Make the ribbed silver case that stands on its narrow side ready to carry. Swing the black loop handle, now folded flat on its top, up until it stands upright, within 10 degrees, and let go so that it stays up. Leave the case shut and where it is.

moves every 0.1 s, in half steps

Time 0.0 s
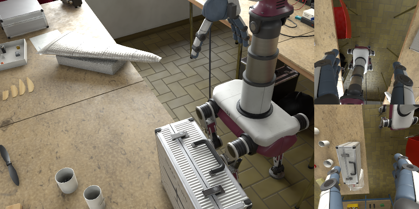C539 R534607443500600500592500540126t500425645i523574647m500574647r477574647e592534495 L638615472500600500409500460126t500576645i523426647m500426647r477426647e699561523

hold
Ri500503499r500503499
Ri500511495r500511495
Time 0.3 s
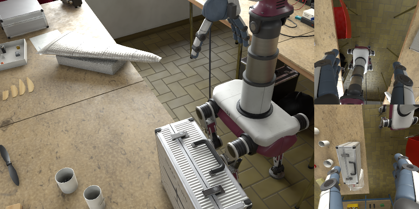C539 R534607443500600500592500540126t500425645i523575646m500574647r477575646e592534495 L638615472500600500409500460126t500576645i523426647m500426647r477426647e699561523

Ri500517491r500517491
Ri500521487r500521487
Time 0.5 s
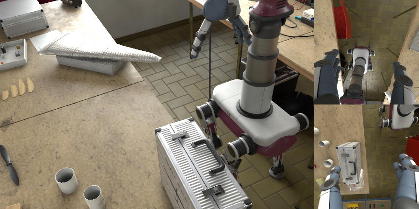C539 R534607443500600500592500540126t500425645i523586641m500574647r477586641e592534495 L638615472500600500409500460126t500576645i523426647m500426647r477426647e699561523

Ri500517489r500517489
Ri500512492r500512492
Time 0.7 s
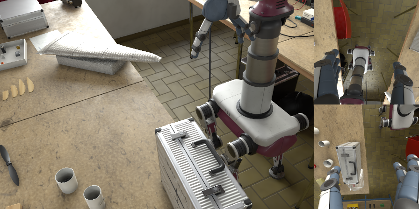C539 R534607443500600500592500540126t500424645i523597634m500574647r477597634e592534495 L638615472500600500409500460126t500576645i523426647m500426647r477426647e699561523

Ri500508494r500508494
hold
Rt500501500m500499500
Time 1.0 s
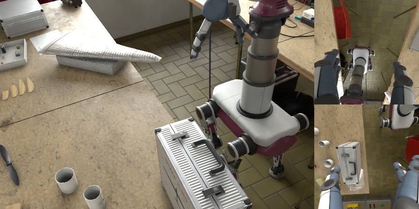C539 R534607443500600500592500540126t500424645i523602630m500574647r477602630e592534495 L638615472500600500409500460126t500576645i523426647m500426647r477426647e699561523

R498504494t500509500m500491500
R498508486t500512500m500488500
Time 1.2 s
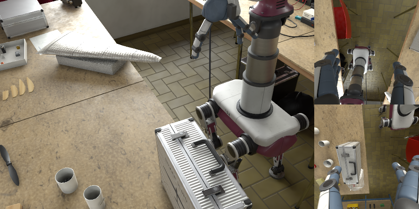C539 R533607442500600500592500540121t500429646i523603629m500568647r477603629e592535495 L638615472500600500409500460126t500576645i523426647m500426647r477426647e699561523

R496518470498502499500t500511500m500489500
R493530454t500509499m500490499
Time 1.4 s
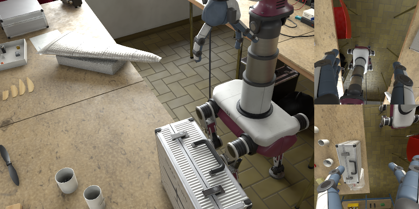C539 R533609438501600499592500540107t500436645i523603629m500561647r477603629e590536493 L638615472500600500409500460126t500576645i523426647m500426647r477426647e699561523

R490542441496504499500t500507499m500489499
R487548431496504499500t500507500m500489500
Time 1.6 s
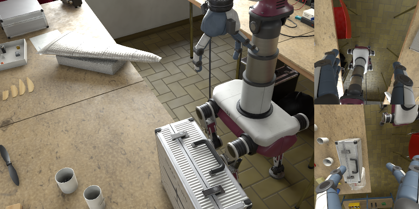C539 R532614432501600498592500538096t500440645i523603629m500554646r477603629e588539489 L638615472500600500409500460126t500576645i523426647m500426647r477426647e699561523

R488554427496502499500t500507500m500488500
R488560429496502499500t500507500m500487495
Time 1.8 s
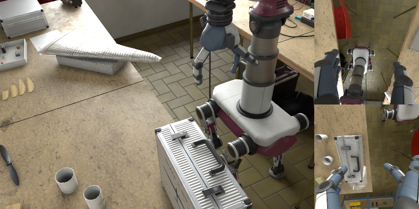C539 R531620424501600497593500538086t500443645i523603629m500547647r477603629e584543483 L638615472500600500409500460126t500576645i523426647m500426647r477426647e699561523

R489562430496502499500t500508500m500488491
R490564434495502497500t500508500m500487485
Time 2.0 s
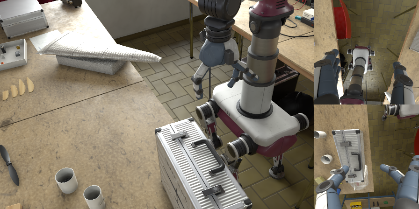C539 R529626417502600497593500537073t500447645i523603629m500538640r477603629e581549478 L638615472500600500409500460126t500576645i523426647m500426647r477426647e699561523

R491568438493504498500t500509498m500496493
R490572441t500509495m500497493
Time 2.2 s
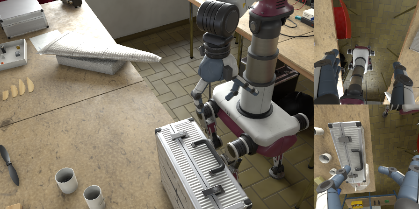C539 R528634410502600495593500536064t500452645i523603629m500534634r477603629e577554474 L637615472500600500409500460126t500576645i523426647m500426647r477426647e699561523

R491574444496502499500t500510492m500498497
R492578448496502499500t500510489
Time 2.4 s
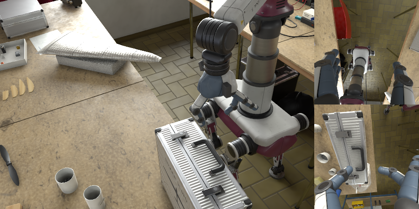C539 R527642404503600494594500535056t500459640i523603629m500532632r477603629e574561470 L638615472500600500409500460126t500576645i523426647m500426647r477426647e699561523

R494576456494502500500t500506493
R494568464494504500500t500503494
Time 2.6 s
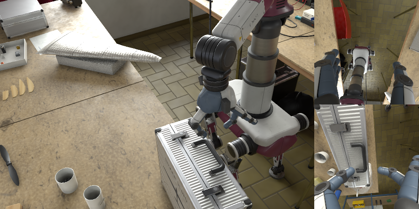C539 R527650400503600492594500534050t500464634i523603629m500532631r477603629e571567467 L637615472500600500409500460126t500576645i523426647m500426647r477426647e699561523

R497552474t500502496
R498536484498502499500t500502495
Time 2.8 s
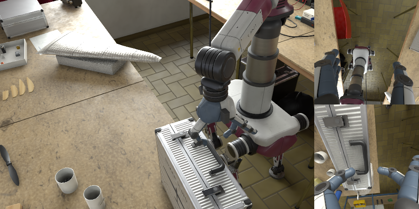C539 R526655398503600491594500533049t500465631i523603629m500532631r477603629e569572465 L638615472500600500409500460126t500576645i523426647m500426647r477426647e699561523

R498520492t500502499m500498499
R499506498498500499500t500503502i500498502m500493497r500498502
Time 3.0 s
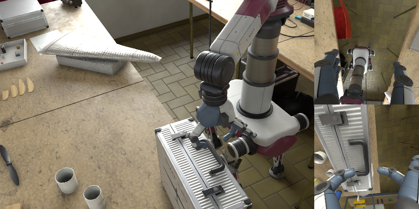C539 R526656397503600491595500533047t500466630i523603629m500531631r477603629e568574465 L637615472500600500409500460126t500576645i523426647m500426647r477426647e699561523

Rt500501500i500500499m500500499r500500499
Rm500502501
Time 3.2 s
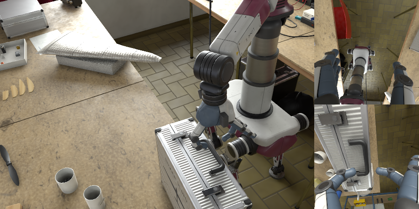C539 R526656397504599490594500533043t500467631i523601631m500528629r477601631e568574465 L638615472500600500409500460126t500576645i523426647m500426647r477426647e699561523

Rt500499498i500501499m500501501r500501499
R501510502t500507499m500490501
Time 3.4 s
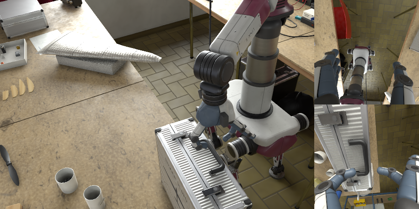C539 R526656397504599490594500533045t500467629i523600632m500530630r477600632e568574465 L638615472500600500409500460126t500576645i523426647m500426647r477426647e699561523

R501528504t500510499
R501542504m500495500e497516497
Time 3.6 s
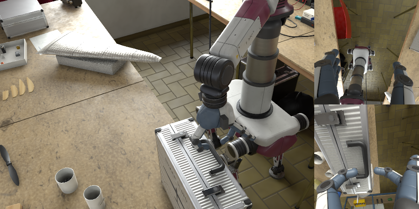C539 R526660398503599490594500533031t500473629i523600631m500522631r477600631e568575464 L638615472500600500409500460126t500576645i523426647m500426647r477426647e699561523

R501546502t500504500m500496500e493516496
R500540500t500502500e495520495
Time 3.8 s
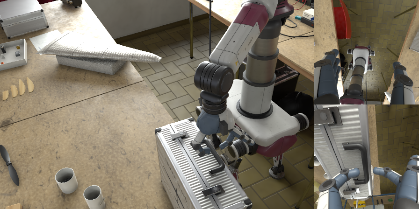C539 R527665398504599490594500533028t500475629i523601631m500521631r477601631e567577464 L637615472500600500409500460126t500576645i523426647m500426647r477426647e699561523

R500530500t500502500
R500518500t500503500
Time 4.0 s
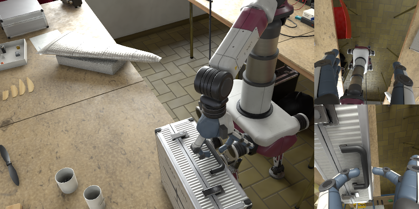C539 R527668398504599490594500533026t500476629i523601631m500520631r477601631e567579463 L638615472500600500409500460126t500576645i523426647m500426647r477426647e699561523

R500506500t500500499m500497499
Rt500502498i500499500m500494497r500499500
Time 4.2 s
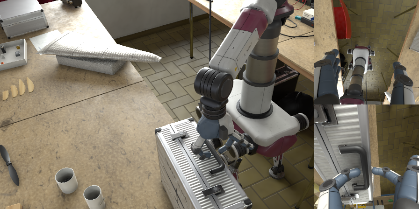C539 R526668398504599490594500533023t500477629i523601631m500518630r477601631e567579463 L638615472500600500409500460126t500576645i523426647m500426647r477426647e699561523

R500500500t500500499i500502498m500499500r500502498
Rt500505500m500496501
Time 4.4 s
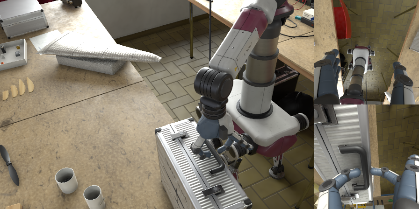C539 R527668398504599490594500533021t500478628i523599633m500516630r477599633e567579463 L638615472500600500409500460126t500576645i523426647m500426647r477426647e699561523

hold
Rm500496500
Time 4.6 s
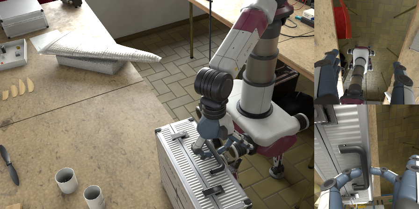C539 R527668398504599490594500533016t500481629i523600632m500514631r477600632e567579463 L638615472500600500409500460126t500576645i523426647m500426647r477426647e699561523

Rt500504500m500495500
Rt500499500m500495500
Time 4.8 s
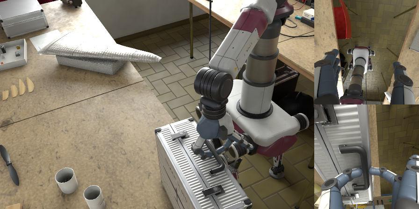C539 R526668398504599490594500533012t500482629i523600632m500512631r477600632e567579463 L637615472500600500409500460126t500576645i523426647m500426647r477426647e699561523

Rm500495500
Rt500500499m500499500
Rt500503499i500502498m500498498r500502498
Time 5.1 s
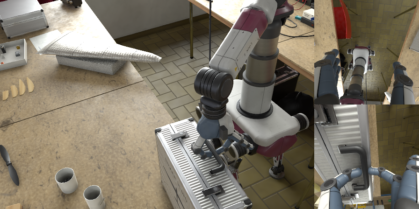C539 R527668398504599490594500533011t500481629i523600632m500510630r477600632e567579463 L638615472500600500409500460126t500576645i523426647m500426647r477426647e699561523

Rt500505498i500499501m500495496r500499501
Rt500506497i500496504m500493495r500496504
Rt500505498i500494505m500493496r500494505
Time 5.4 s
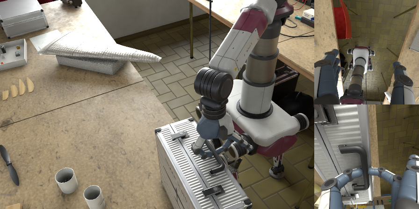C539 R526668398504599490594500533009t500483628i523597634m500509630r477597634e567579463 L637615472500600500409500460126t500576645i523426647m500426647r477426647e699561523

Rt500505498i500493505r500493505
Ri500494505m500493497r500494505
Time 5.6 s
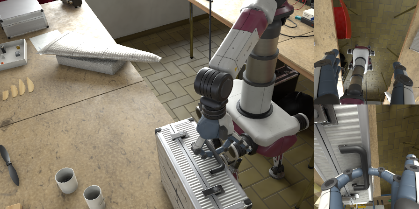C539 R526668398504599490594500533009t500483628i523593637m500509630r477593637e567580463 L637615472500600500409500460126t500576645i523426647m500426647r477426647e699561523

Rt500505498i500495503r500495503
Ri500495503r500495503
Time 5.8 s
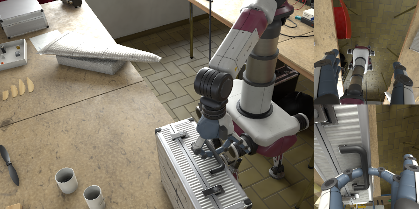C539 R526668398504599490594500533009t500483628i523590639m500509630r477590639e567579463 L638615472500600500409500460126t500576645i523426647m500426647r477426647e699561523

R500496500i500495503r500495503
R500490500i500494503r500494503
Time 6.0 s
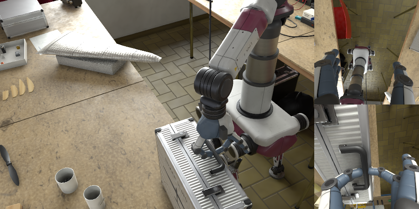C539 R526668398504599490594500533009t500483629i523587641m500509630r477587641e567579463 L637615472500600500409500460126t500576645i523426647m500426647r477426647e699561523

R498482499
R496476499i500496502r500496502
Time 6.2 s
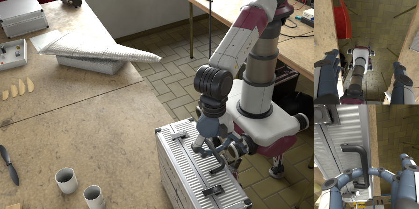C539 R526666397504599490594500533009t500483629i523583643m500509630r477583643e567579463 L638615472500600500409500460126t500576645i523426647m500426647r477426647e699561523

R491472496i500495502r500495502
R486474496
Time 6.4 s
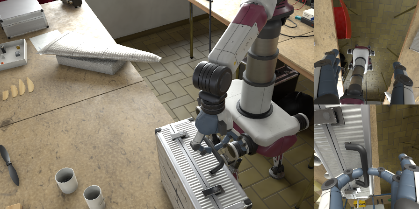C539 R525663397504599490594500533008t500483629i523581644m500509630r477581644e566577464 L638615472500600500409500460126t500576645i523426647m500426647r477426647e699561523

R481478493t500506497i500496502m500492496r500496502
R477482492
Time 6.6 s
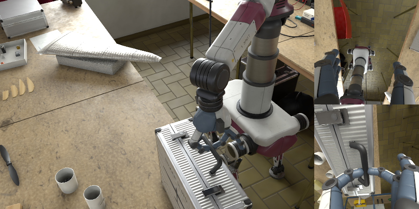C539 R524660396504599490594500533008t500484628i523579645m500510630r477579645e565577464 L638615472500600500409500460126t500576645i523426647m500426647r477426647e699561523

R475486492t500505498
R473492491
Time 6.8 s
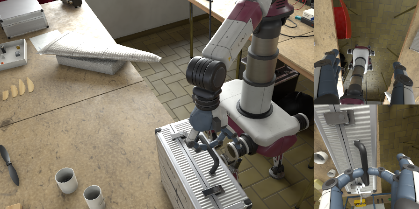C539 R521659396504599490594500533007t500484629i523578645m500510630r477578645e563576464 L638615472500600500409500460126t500576645i523426647m500426647r477426647e699561523

R475498492
R480502495
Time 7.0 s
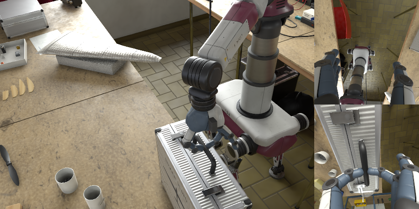C539 R519658395504599490594500533007t500484629i523578645m500509630r477578645e560577463 L638615472500600500409500460126t500576645i523426647m500426647r477426647e699561523

R487504497
R493504498
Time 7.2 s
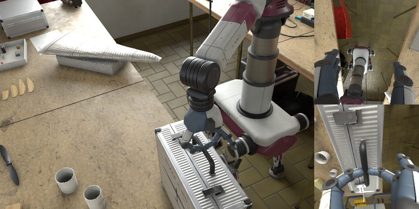C539 R518658395504599490594500533007t500484629i523578645m500509630r477578645e559578463 L638615472500600500409500460126t500576645i523426647m500426647r477426647e699561523

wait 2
Rt500503498m500494497
Rt500501499m500498499
Rt500499500m500501500
Rt500497500m500502500
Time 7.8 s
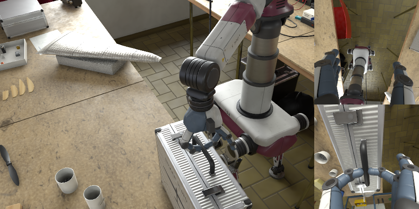C539 R518658395504599490594500533009t500484629i523578645m500511630r477578645e559578463 L638615472500600500409500460126t500576645i523426647m500426647r477426647e699561523

Rt500496500m500503500
Rt500495500i500502499m500505500r500502499
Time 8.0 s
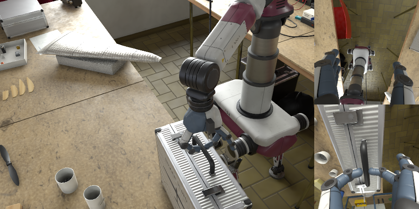C539 R518658395503599490594500533013t500482629i523578645m500512630r477578645e559578463 L638615472500600500409500460126t500576645i523426647m500426647r477426647e699561523

Rt500497500i500513493m500508501r500513493
R500500500i500518489r500518489
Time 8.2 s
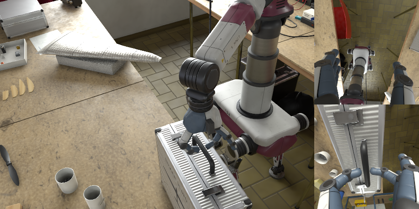C539 R518659395504599490594500533019t500480629i523585642m500517630r477585642e559578463 L637615472500600500409500460126t500576645i523426647m500426647r477426647e699561523

Ri500518488m500504500r500518488
Ri500513491m500501500r500513491
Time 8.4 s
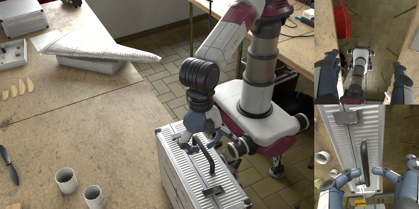C539 R518659395504599490594500533022t500479629i523596635m500519630r477596635e559578463 L638615472500600500409500460126t500576645i523426647m500426647r477426647e699561523

R500498500t500496500i500508494m500504500r500508494
R500492500t500488500i500505496m500512500r500505496
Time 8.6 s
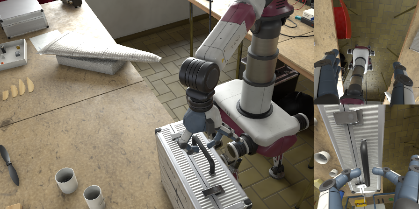C539 R518658395504599490594500533025t500478628i523601631m500521631r477601631e559578463 L637615472500600500409500460126t500576645i523426647m500426647r477426647e699561523

R500480500t500486502m500514501
R501460504t500489502
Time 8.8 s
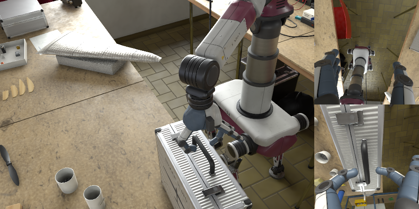C539 R518656395503599490594500533042t500470629i523602630m500530631r477602630e559577463 L638615472500600500409500460126t500576645i523426647m500426647r477426647e699561523

R503440510m500505501
R508428527
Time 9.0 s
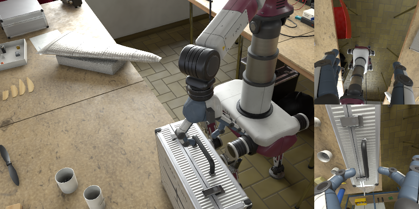C539 R518649396504599490594500533049t500466630i523602630m500533632r477602630e560573464 L637615472500600500409500460126t500576645i523426647m500426647r477426647e699561523

R512426542
R514438548
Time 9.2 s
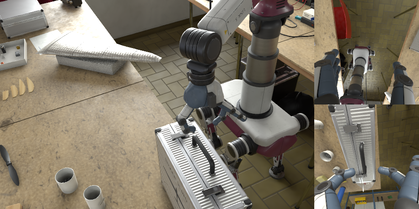C539 R519641401504599490594500533050t500465630i523602630m500533632r477602630e564566467 L638615472500600500409500460126t500576645i523426647m500426647r477426647e699561523

R512458542e529448523
R507480525
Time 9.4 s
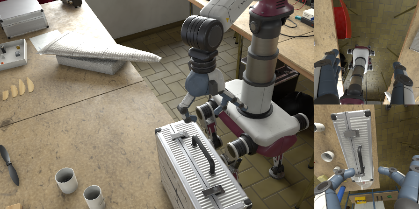C539 R520637405504599490594500533050t500465630i523602630m500533632r477602630e568560469 L638615472500600500409500460126t500576645i523426647m500426647r477426647e699561523

hold
hold
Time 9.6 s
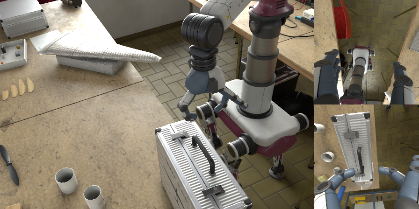C539 R521637406504599490594500533050t500465630i523602630m500533632r477602630e568558470 L637615472500600500409500460126t500576645i523426647m500426647r477426647e699561523

hold
hold
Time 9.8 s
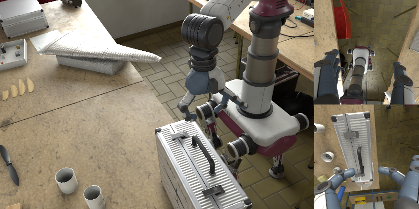C539 R521637405504599490594500533050t500465630i523602630m500533632r477602630e568559470 L638615472500600500409500460126t500576645i523426647m500426647r477426647e699561523

hold
hold
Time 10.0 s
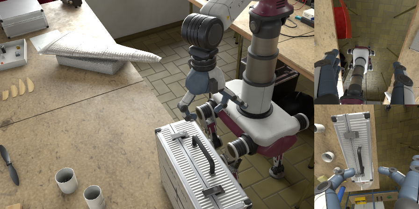C539 R520637405504599490594500533050t500465630i523602630m500533632r477602630e568559470 L638615472500600500409500460126t500576645i523426647m500426647r477426647e699561523

hold
hold
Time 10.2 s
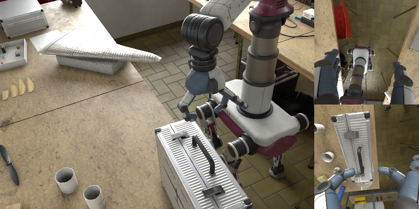C539 R521637405504599490594500533050t500465630i523602630m500533632r477602630e568559470 L638615472500600500409500460126t500576645i523426647m500426647r477426647e699561523

hold
hold
